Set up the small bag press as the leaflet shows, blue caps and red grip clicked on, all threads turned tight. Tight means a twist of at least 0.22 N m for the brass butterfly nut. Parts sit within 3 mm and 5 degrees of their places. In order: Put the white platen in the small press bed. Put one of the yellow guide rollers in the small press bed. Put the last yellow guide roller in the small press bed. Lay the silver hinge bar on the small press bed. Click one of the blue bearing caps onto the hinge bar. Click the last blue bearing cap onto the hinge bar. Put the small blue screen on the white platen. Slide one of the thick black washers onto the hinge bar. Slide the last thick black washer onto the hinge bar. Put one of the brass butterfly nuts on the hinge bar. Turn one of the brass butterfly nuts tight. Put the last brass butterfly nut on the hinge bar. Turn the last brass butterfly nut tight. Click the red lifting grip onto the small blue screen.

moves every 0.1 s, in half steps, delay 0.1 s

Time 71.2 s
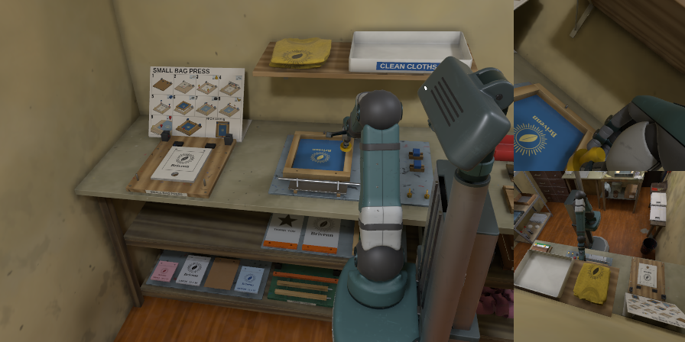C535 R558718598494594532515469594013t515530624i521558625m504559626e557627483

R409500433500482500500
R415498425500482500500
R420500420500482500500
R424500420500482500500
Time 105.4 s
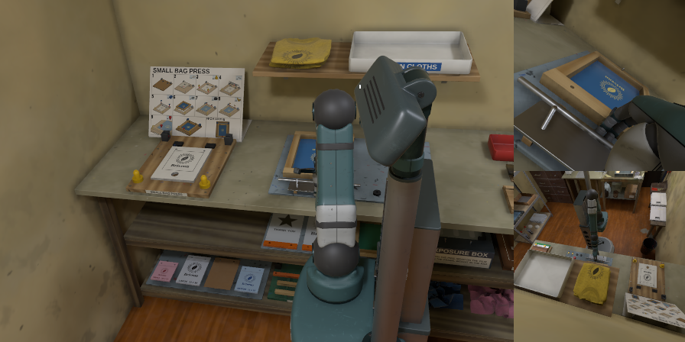C535 R532745572488599511524492597054t515513624i521582625m504582625e532626484

R502444505509500500500
R501432512512500499500
R502434535513498497500
R505446561510498498500
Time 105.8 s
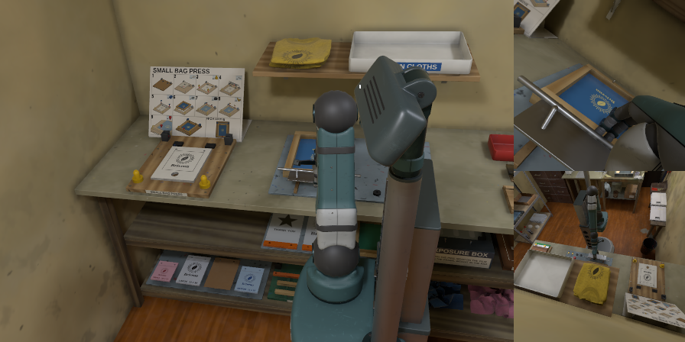C535 R532734574488598517524486596054t515513624i521582625m504581625e532623477

R505458577508498497500
R504464579507498499500
R504468579507498499500
R506472580507500499500
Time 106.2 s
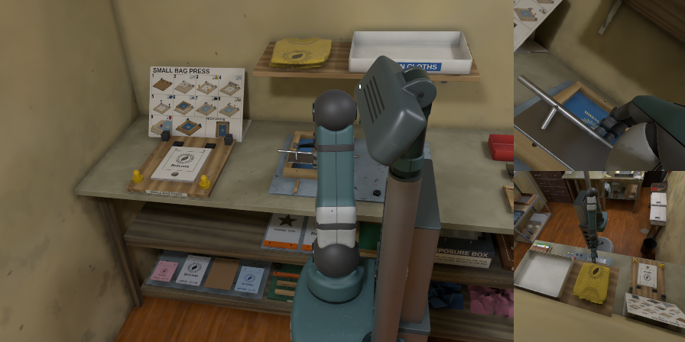C535 R533726590489597522522480596054t515513624i521582625m504581625e532624481

R507480582508498497500
R506486584508498497500
R507492582508498497500
R506494580507500499500
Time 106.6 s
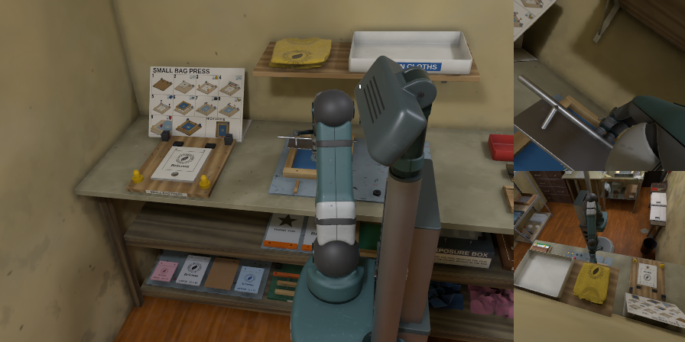C535 R534722608490596526521476595054t515513624i521582625m504581625e532629492

R506496571507500499500
R507496560505500498500
R506496546505500498500
R503496533
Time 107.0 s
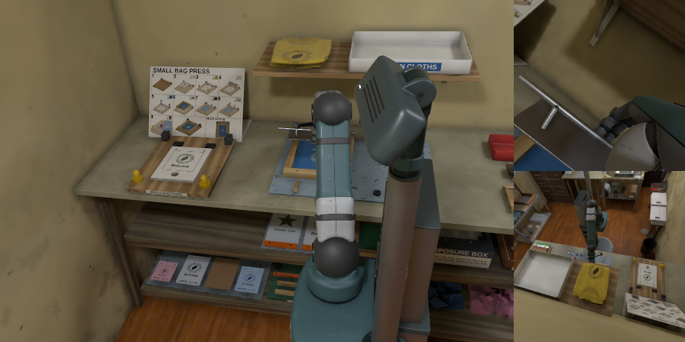C535 R536722622491595529520473594054t515513624i521582625m504581625e533636502

R502496519
hold
R501496498503500499500t500516498i500492500
hold
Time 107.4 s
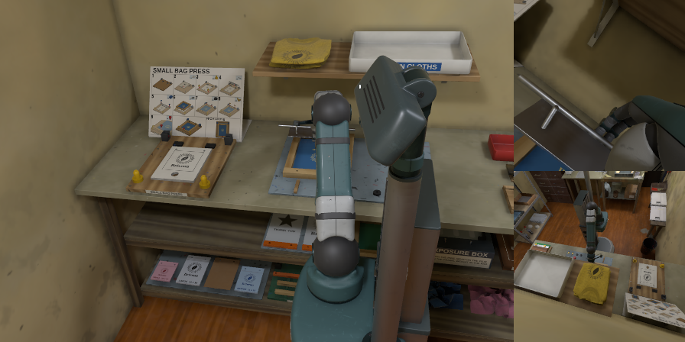C535 R536722626491595531520471594054t515513624i521582625m504581625e533638505

hold
hold
B504500500
B512500500
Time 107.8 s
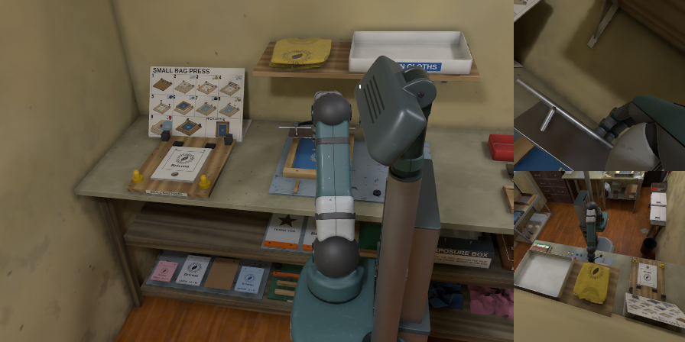C535 R536722626492595531520471594054t514513624i521582626m504582625e533638505

R498496499 B521500500
B529500500
B537500500
B544500500
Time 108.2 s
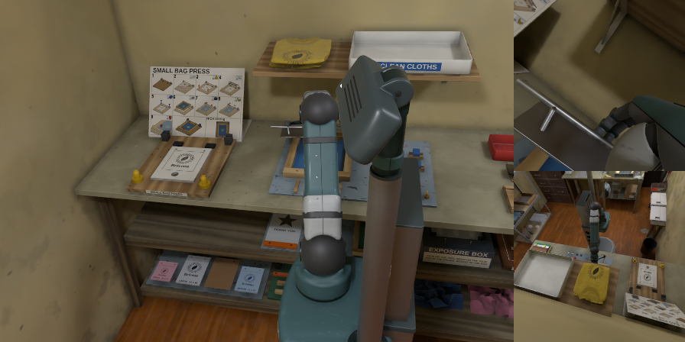C535 R527722628492595531520471594054t514513624i521582626m504582625e526638507

B551500500
B557500500
B562500500
B566500500
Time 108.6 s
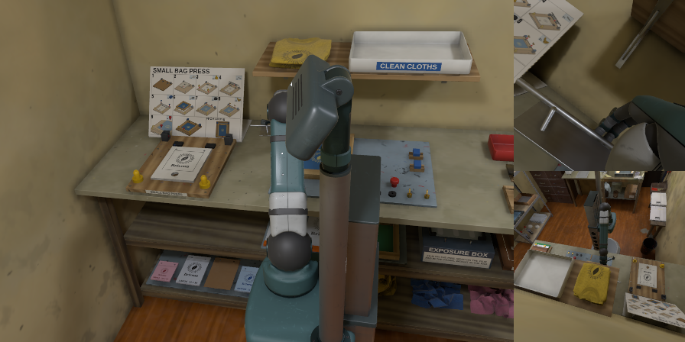C535 R505722633492595531520471593054t514513624i521582626m504582625e506638512

B570500500
B572500499
B573500499
B573500500
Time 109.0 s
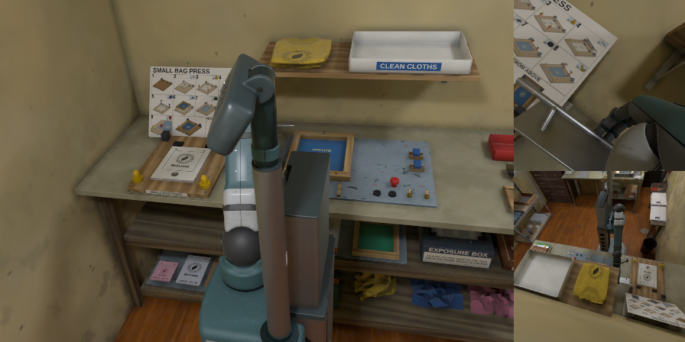C535 R477722640492595531520471593054t514513624i521582626m504582625e478638518

B572500500
B571500500
B568500500
B564500500
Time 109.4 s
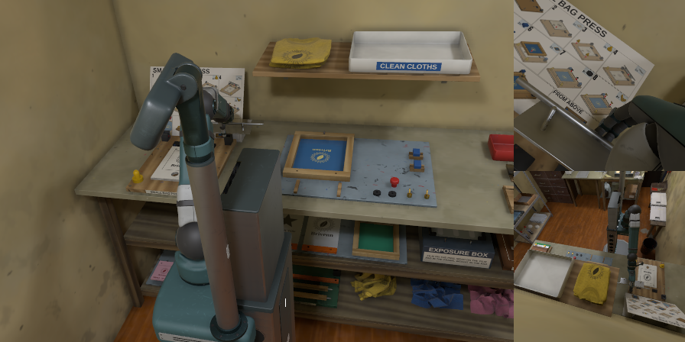C535 R448722647492595531520471593054t514513624i521582626m504582625e448638525

B558500500
B553500499
B546500500
B539500500
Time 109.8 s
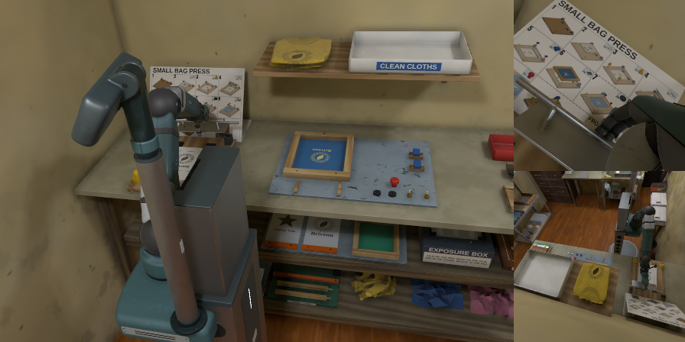C535 R424722652492595531520471593054t514513624i521582626m504582625e424638531

B531500500
B523500500
B514500500
hold
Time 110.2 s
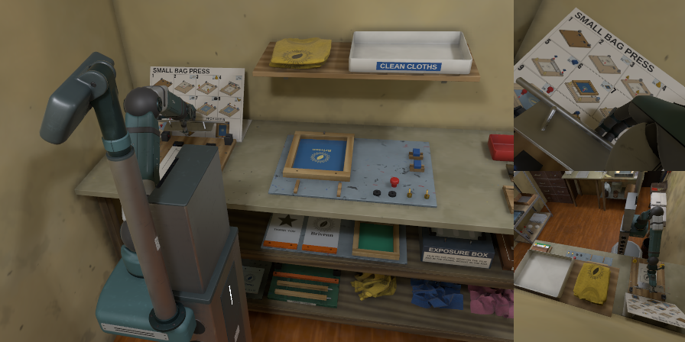C535 R412722655492595531520471593054t514513624i521582626m504582625e410638534

hold
hold
hold
hold
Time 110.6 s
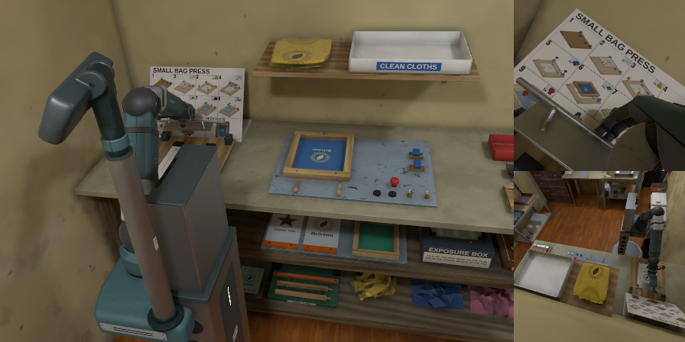C535 R412722655492595531520471593054t514513624i521582626m504582625e409638534

R504500502495500502500
R506506505488502501500
R509512509483502502500
R510516512480502503500
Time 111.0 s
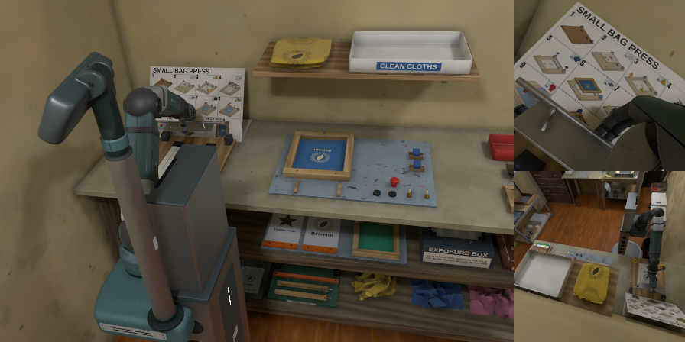C535 R413724656491596526521476595054t514513624i521582626m504582625e409639536

R511516514478502502500
R511518513478502502500
R509524509483502502500
R505530507487502503500
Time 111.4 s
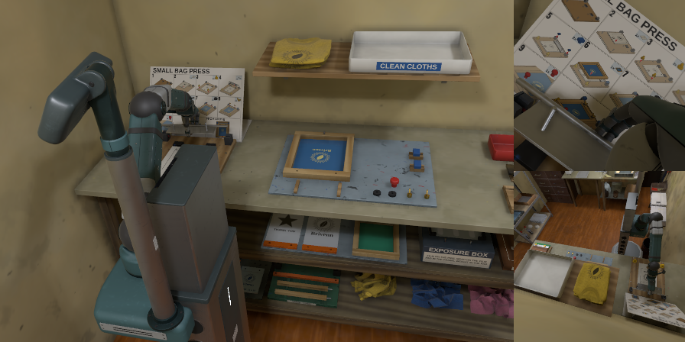C535 R415728658490599511523492597054t514513624i521582626m504582625e410645541

R504528505
R504520502
R501508498500500500500t502515498
hold
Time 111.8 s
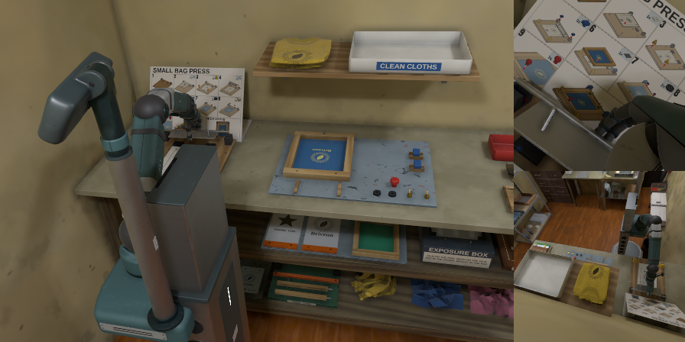C535 R416734659489599507524496597054t514513624i521582626m504582626e411649545

hold
R501496498
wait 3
R501494498
hold
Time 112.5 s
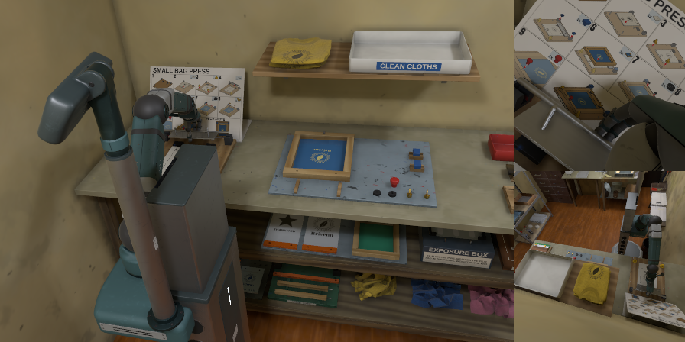C535 R415734659489599507524496597054t515513624i521582626m504582626e411649545

hold
hold
R500498500
R500500500498498499500
R503504499
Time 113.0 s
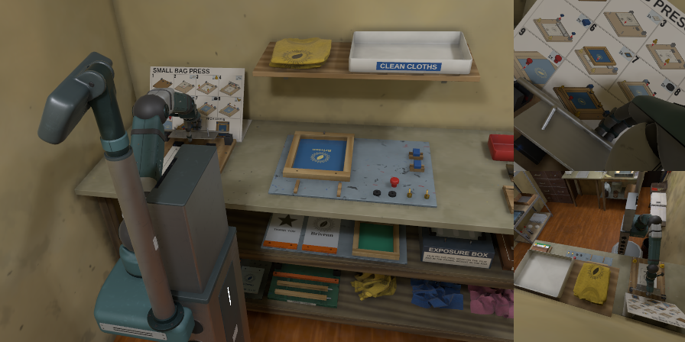C535 R416734659489599506524496597054t515513624i521582626m504582626e411649545

R503506499
R501508498498500499500
R500508500
R500508500497500501500
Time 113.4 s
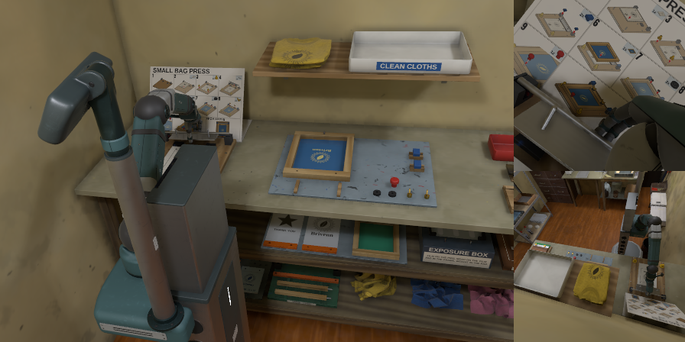C535 R416737659489599505523498597054t515513624i521582626m504582626e411650546

R500508500497500501500
R500506500497500501500
R500506500498500499500
R500506500497500501500t500515498i500491499
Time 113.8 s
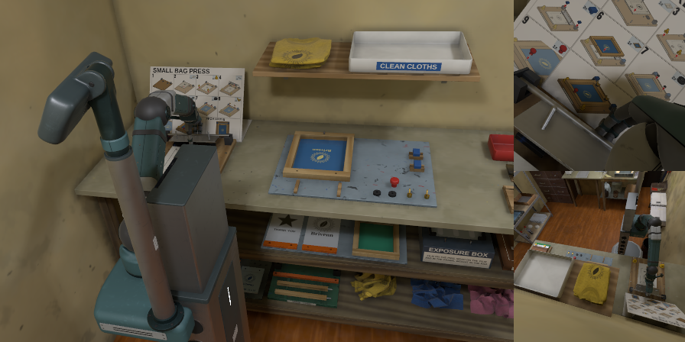C535 R416739659489599503523500597054t515513624i521582626m504582626e411652548

R501508498496500500500
R500508500
R500508500498500499500
R500504500498500499500
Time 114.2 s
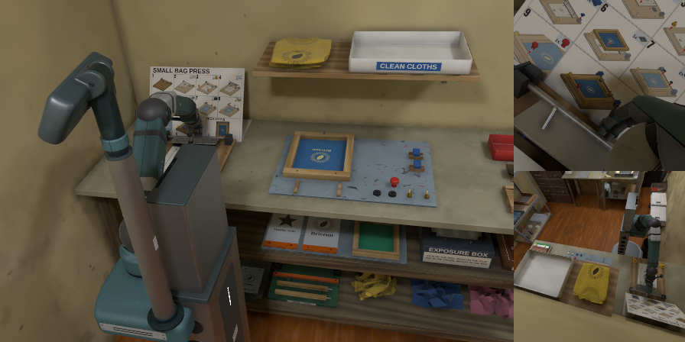C535 R416741659489599500523502597054t515513624i521582625m504582626e411653549

hold
R501498498500500500500
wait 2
R498500499t500507500i500496500m500497500
Rt500499500i500499500m500499500
Rt500498500i500502500m500502500
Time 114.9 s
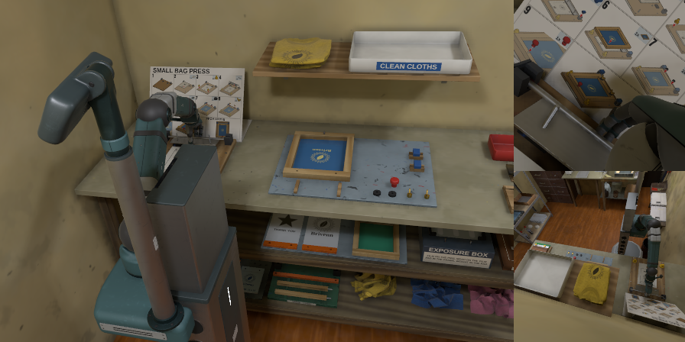C535 R416742659489599499523503597054t515513624i521583625m504582626e411654549

Rt500495500i500504500m500504500
R501500498t500494500i500505500m500505500
hold
Rt500493500i500500499m500501500
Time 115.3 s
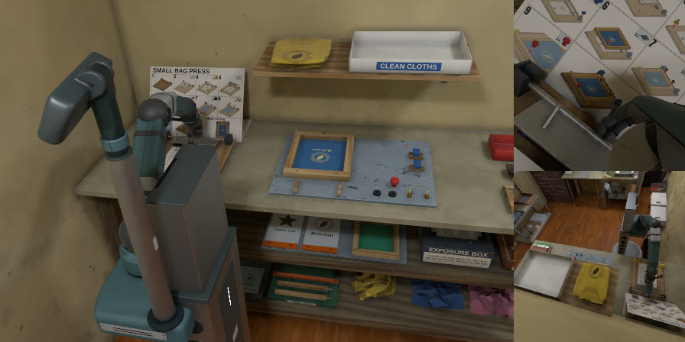C535 R416742659489599500523503597059t515513624i521587626m504587626e411654549

Rt500493500i500499500
Rt500492500
Rt500491500
Rt499490500
Rt499490500
Rt499489500
Rt499489499
R497490496t499488499
R497470496t499487499
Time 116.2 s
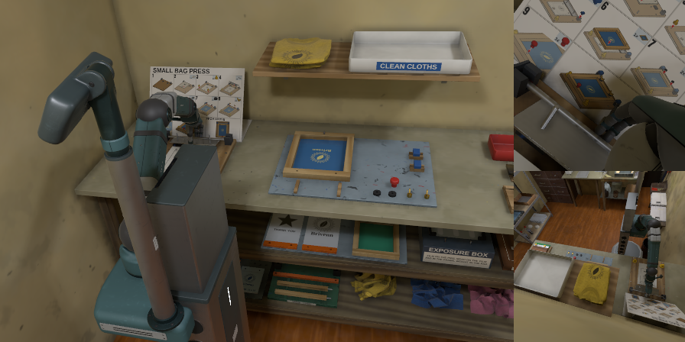C535 R416742659489599500523503597061t515511624i521587625m504587626e412654549

R498444495504500500500t499488499
R497420492514500498500t500502500
R487424469521498499500t501506501m500500499
R471444431521498499500t501507501
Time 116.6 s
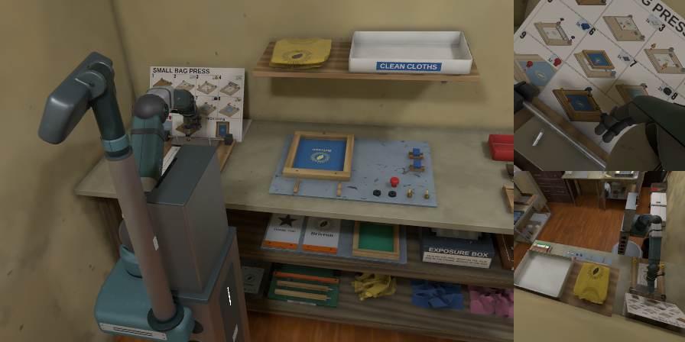C535 R415729658490599506523496597071t514501624i521587625m504587626e411648545

R459466405520496501500
R455476396520496501500t500502500
R457484397519496503500
R459490396517496502500
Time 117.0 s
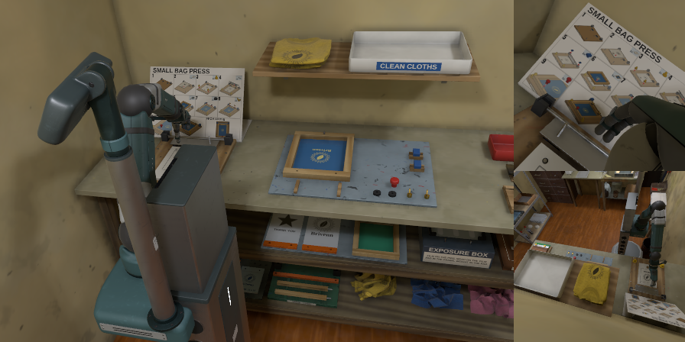C535 R407722639489597521521481596066t515506624i521587625m504587625e408633527

R463496402514496503500
R469498412512496502500
R473500425511496501500
R478500439510496503500
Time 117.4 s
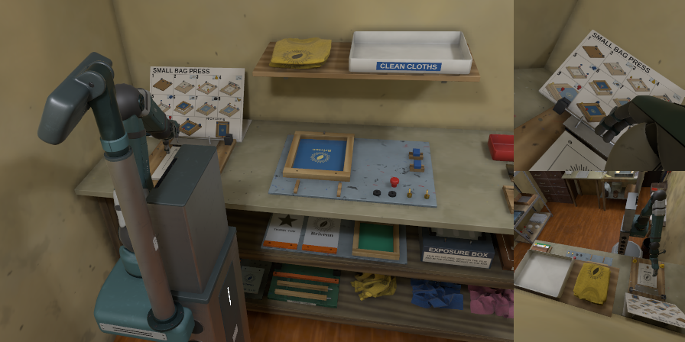C535 R400721620487594532518471594065t515507624i521587625m504587625e406624510

R484502458
R492502480502498501500
hold
R499500502
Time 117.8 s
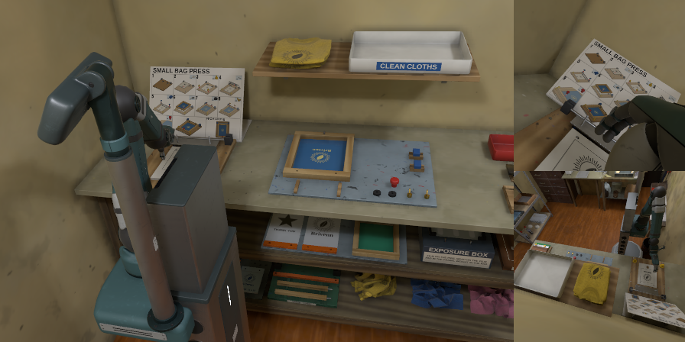C535 R398721612485592536517467593065t515507624i521587625m504587625e405622502

hold
hold
hold
R499500502
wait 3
B498500501
B492500502
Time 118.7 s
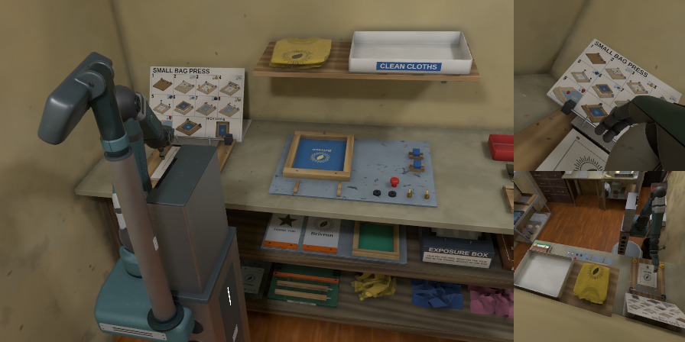C535 R398721613485592535517467593065t515507624i521587625m504587625e405622503

B483500505
B473500508
B464500511
B456499513
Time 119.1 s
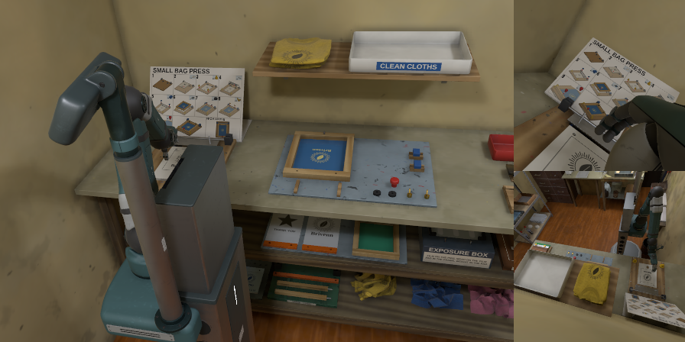C535 R402721611485592535516467593065t515507624i521587625m504587625e411622501

B449499515
B442499516
B437499516
B433499519
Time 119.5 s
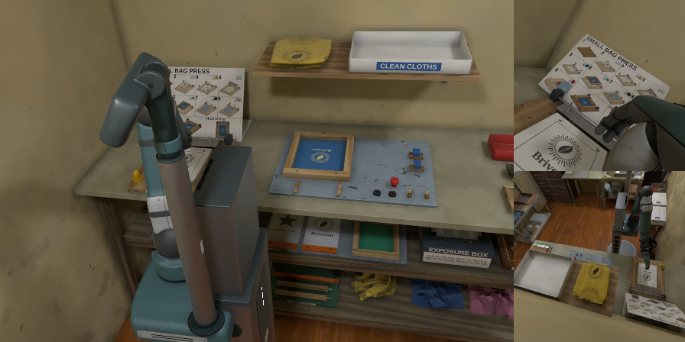C535 R417721606484592534512467594065t515507624i521587625m504587625e430622496

B431499520
B429499521
B428499521
B428499520
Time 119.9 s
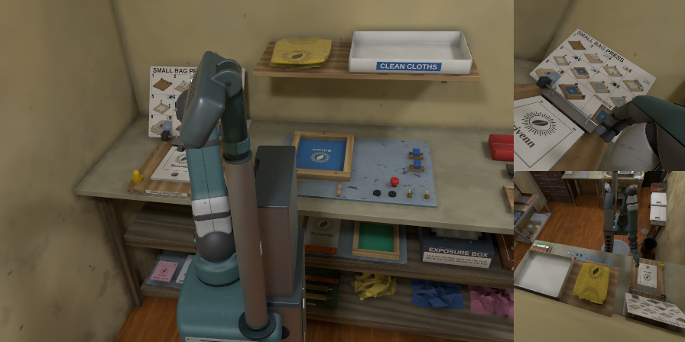C535 R438721600482592533507467594065t515507624i521587625m504587625e457622491

B430499520
B434499519
B439499518
B444499516
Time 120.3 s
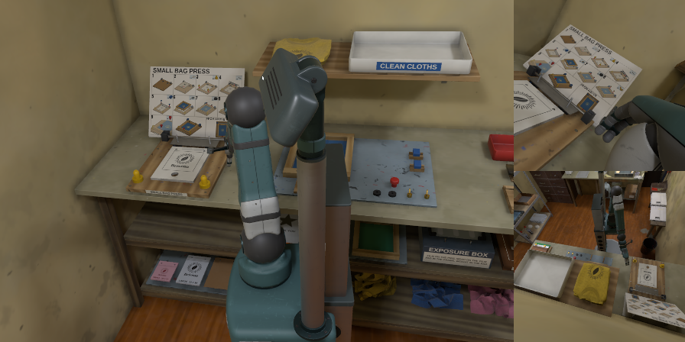C535 R459721594480592532501467594065t515507624i521587625m504587625e485622487

B450499514
B458499512
B466499509
B475499506
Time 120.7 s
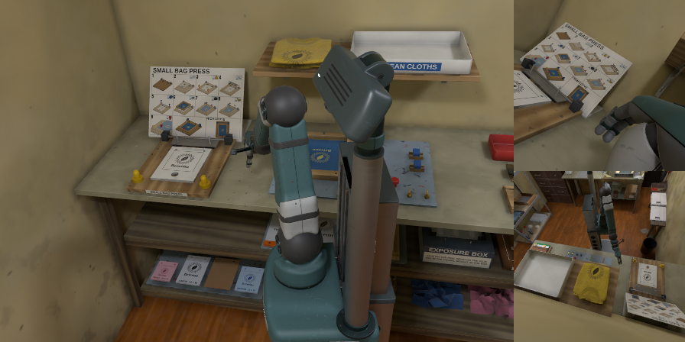C535 R475721591478592531497467594065t515507624i521587625m504587625e506622485

B484500503
B493500501
B494500499
B488500497
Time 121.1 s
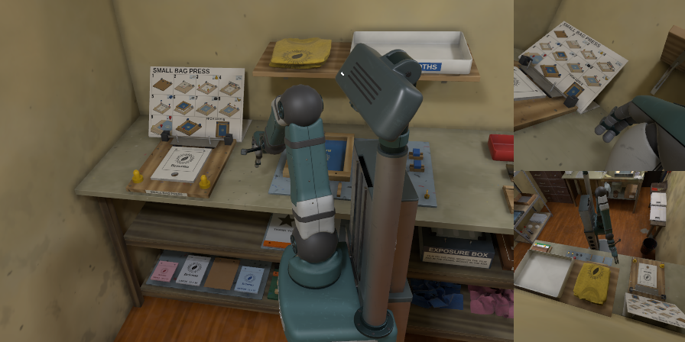C535 R481721591478592531496467594065t515507624i521587625m504587625e513622485

B478500493
B469500490
B460500487
R500500500 B452500485
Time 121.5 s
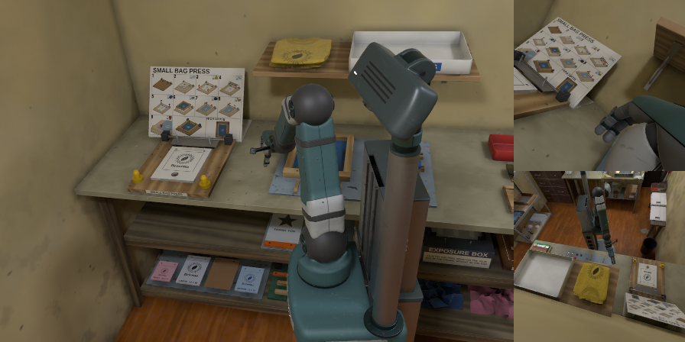C535 R491721591478592531497467594065t515507624i521587625m504587625e521622485

B445501483
B440501481
B435501481
B431501480
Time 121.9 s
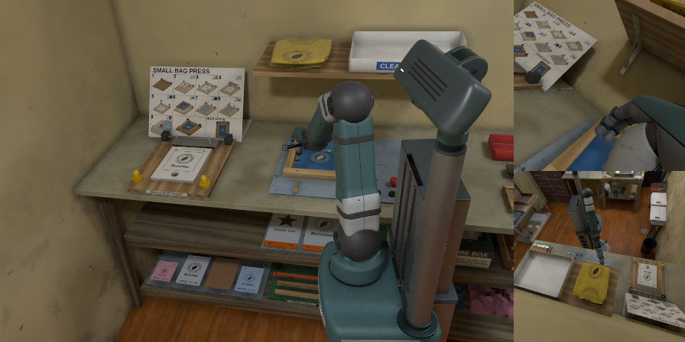C535 R519721593480592532502467594065t515507624i521587625m504587625e545622485

B429501479
R502500501 B428501478
B429501479
B430502479
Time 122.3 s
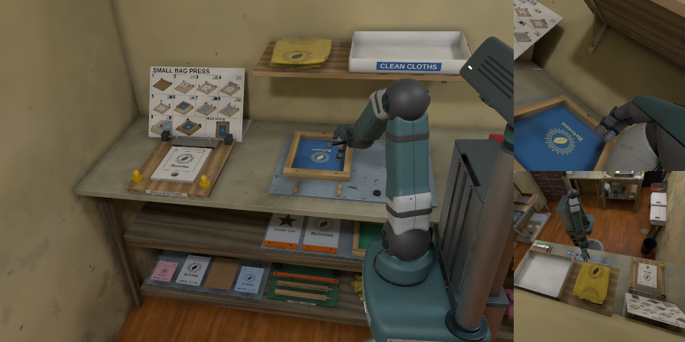C535 R556721592482592534507467594065t515507624i521587625m504587625e575622484

B432501480
B436501482
B442501483
R498500499 B449501484
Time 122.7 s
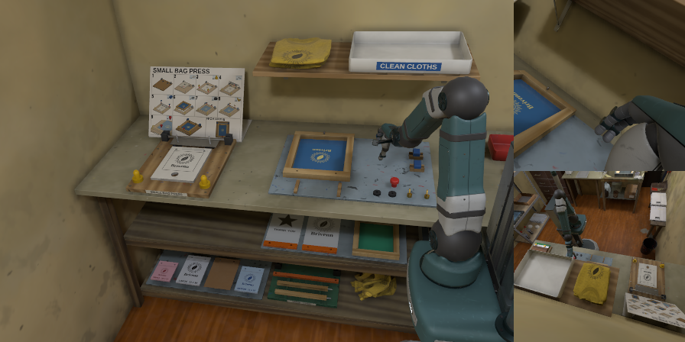C535 R593721590484592535513467594065t515507624i521587625m504587625e605622480

B456501488
B464501490
B472501492
B481500496
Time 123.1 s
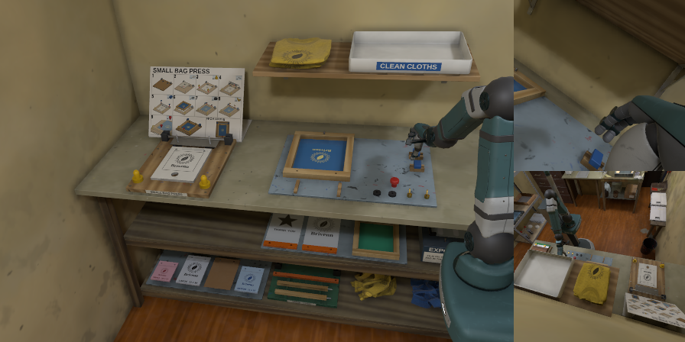C535 R617721587485592535517467593065t515507624i521587625m504587625e625622477

B491500499
hold
hold
hold
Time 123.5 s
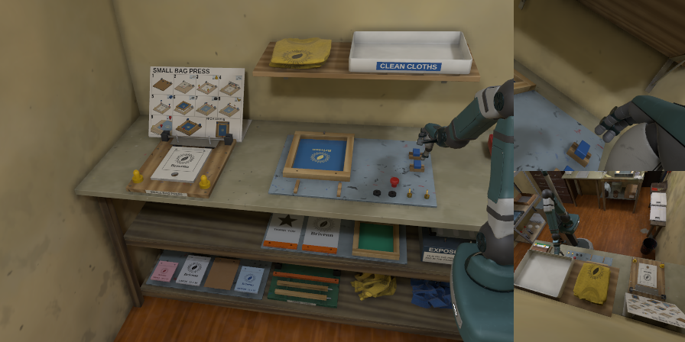C535 R623721586485592535517467593065t515507624i521587625m504587625e630622476

hold
R500512509490502502500t500509500i500492500m500492500
R500524518480502503500t500503500i500499500m500499500
R501534525473504504500t500507500i500496500m500498500
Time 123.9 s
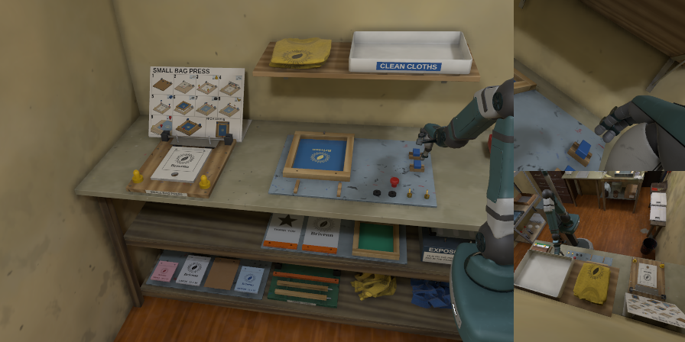C535 R623722586485593533518470594063t515508624i521585626m504586625e630622477

R502538526470504505500i500495500m500495500
R501536523473506504500t500504500i500495500m500495500
R501532521476504503500t500504500i500495500m500495500
R501524516481504502500t500501500i500498500m500499500
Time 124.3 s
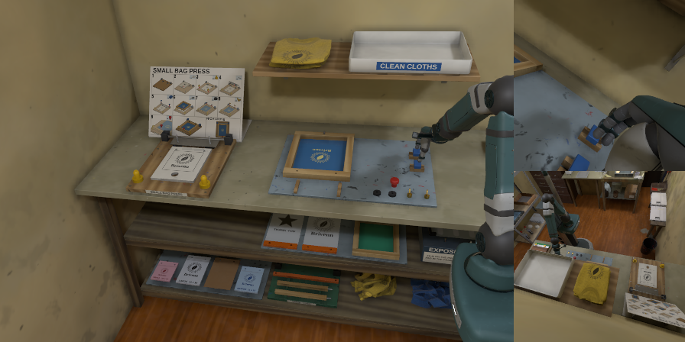C535 R623729591483597514522489597050t515514624i521579626m504580625e630626487

R502518514487502503500t500507499i500495499m500498499
R501510507493502501500t500502500i500498500m500499500
Rt500507499i500495499m500497499
Rt500498500i500501500m500499500
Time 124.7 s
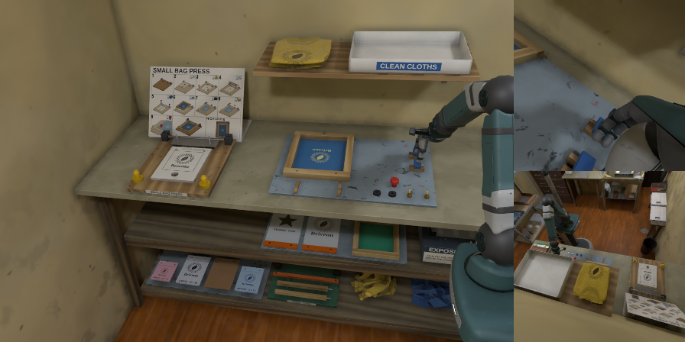C535 R623733593482598504524500597042t515519624i521575625m504578625e630628492

hold
R500502500m500500501
R500512500
R500524500
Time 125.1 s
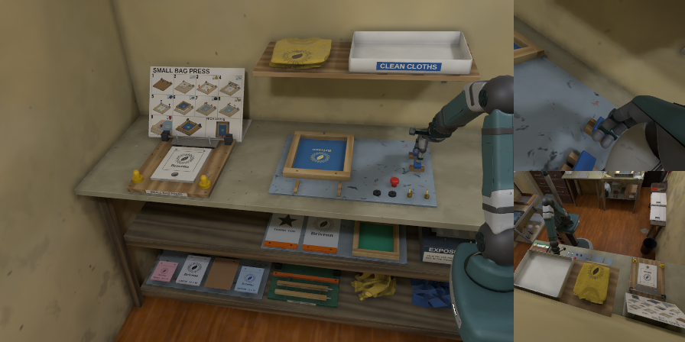C535 R623733593482598504524500597043t515518624i521576625m504577625e630628492

R500530500
R500530500502500501500
R500526500
R500520500
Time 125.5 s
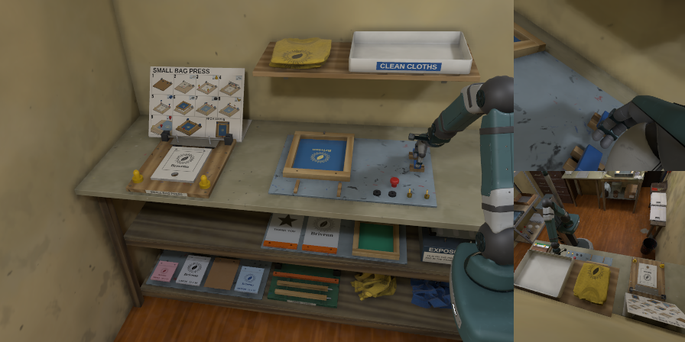C535 R623739593482598505524500597044t515517624i521576625m504576625e630630496

hold
hold
hold
Rt500505500i500496500m500495500
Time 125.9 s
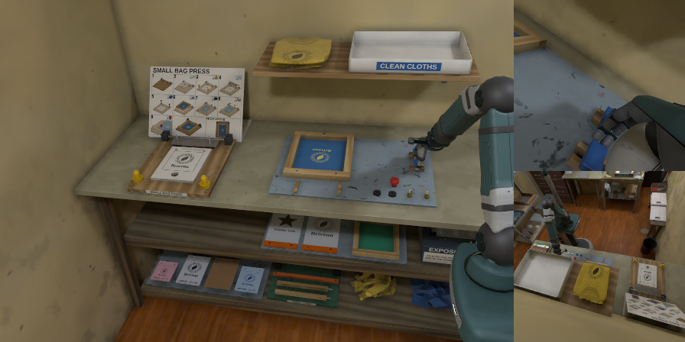C535 R623742593481598505524499597044t515517624i521576625m504576625e630631497

hold
Ri500496500m500495500
Rt500504500i500496500m500495500
Ri500496500m500495500
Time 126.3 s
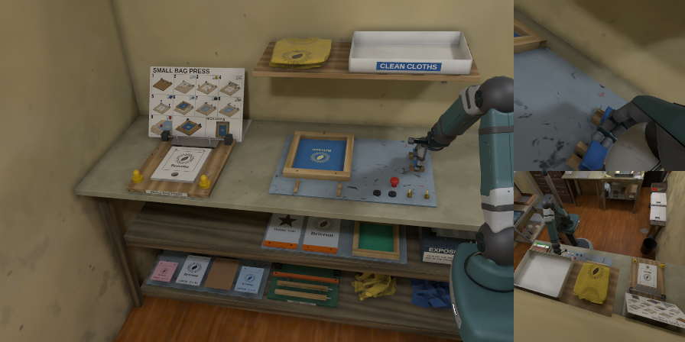C535 R623742593481598505524499597034t515522624i521571625m504571626e630631497

Rt500498500i500499500m500500499
Rt500507499i500496499m500497499
Rt501516496i500491498m500495498
Rt502524494i499487497m500492498
Rt502522494
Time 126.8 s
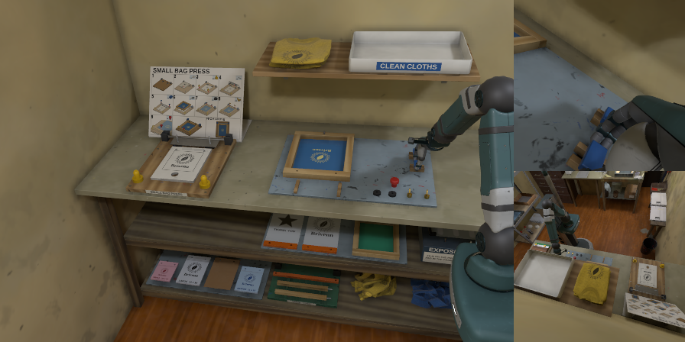C535 R623742593481598505524499597032t515523624i521570625m504570625e630631497

R500490500t502522494i499486496m500490497
R500470500503500499500i500485496
R501448503511500501500
R500430504521500499500
